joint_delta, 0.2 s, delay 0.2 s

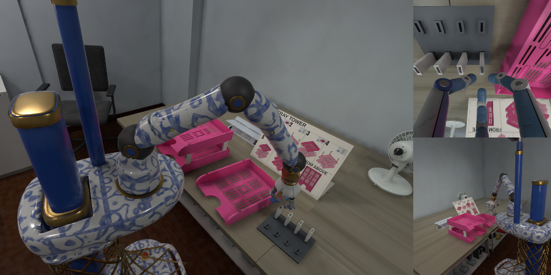R joints 31 49 7 92 11 29 -112, 582 -204 108, 25 8 -97, 22 97 13, 26, tips 0 -21 146, 18 11 146, -18 10 146. Torso joints 572. Base. Camera -45 -612 822, 41 72 -56, 89 -44 10

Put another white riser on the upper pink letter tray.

R513541513491498467482501t500500500i500500500m500501500 B500500500
